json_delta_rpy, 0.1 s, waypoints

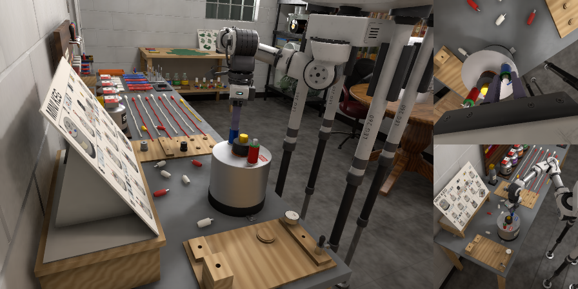R 587 -28 223, 1 0 -100, -64 -77 -1, 23. Base. Camera 1104 533 518, -57 -70 -43, -80 60 7

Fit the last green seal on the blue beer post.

{"arm": {"position": {"x": 0.0, "y": 0.1, "z": 0.0}, "rotation": {"roll": 0.1, "pitch": 0.1, "yaw": -0.6}, "grip": 0.32}, "base": {"forward": 0.1, "left": 0.1, "turn_left": 0.0}}
